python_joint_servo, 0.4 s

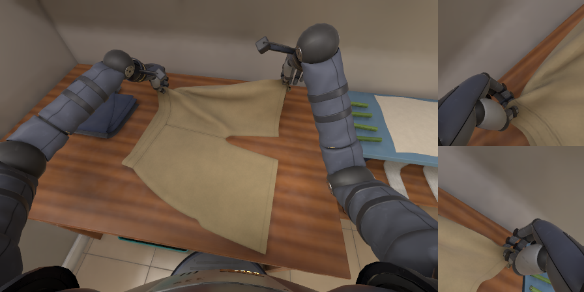R joints 44 16 -20 106 5 -105 32, 616 -211 175, 13 -4 -99, 96 -26 13, 0, tips 20 50 120, 25 61 126, 5 54 124, -12 52 122, -27 55 109. L joints 59 35 -54 78 49 -57 18, 703 202 76, 13 -4 -99, -95 29 -13, 0, tips 17 -46 121, 20 -62 126, 4 -59 125, -12 -54 122, -28 -56 109. Torso joints 627. Base. Camera 122 0 547, 57 -1 -82, -1 -100 0
right.servo_j([0.770, 0.272, -0.343, 1.846, 0.087, -1.826, 0.550])
right.gripper.move(0.000)
right.move_thumb(0.020, 0.050, 0.120)
right.move_index(0.025, 0.061, 0.126)
right.move_middle(0.005, 0.054, 0.124)
right.move_ring(-0.012, 0.052, 0.122)
right.move_little(-0.027, 0.055, 0.109)
left.servo_j([1.026, 0.616, -0.940, 1.365, 0.850, -0.993, 0.315])
left.gripper.move(0.000)
left.move_thumb(0.017, -0.046, 0.121)
left.move_index(0.020, -0.062, 0.126)
left.move_middle(0.004, -0.059, 0.125)
left.move_ring(-0.012, -0.054, 0.122)
left.move_little(-0.028, -0.056, 0.109)
torso.move(0.627)
base.move(0.000, 0.000, 0.000)

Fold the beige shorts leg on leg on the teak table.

right.servo_j([0.773, 0.257, -0.364, 1.989, 0.049, -1.967, 0.585])
right.move_thumb(0.020, 0.073, 0.106)
right.move_index(0.020, 0.038, 0.116)
right.move_middle(0.005, 0.049, 0.121)
right.move_little(-0.027, 0.054, 0.109)
left.servo_j([1.005, 0.664, -0.922, 1.441, 0.850, -0.988, 0.332])
left.move_thumb(0.020, -0.072, 0.106)
left.move_index(0.020, -0.039, 0.117)
left.move_middle(0.005, -0.050, 0.121)
left.move_ring(-0.012, -0.053, 0.122)
left.move_little(-0.028, -0.055, 0.109)
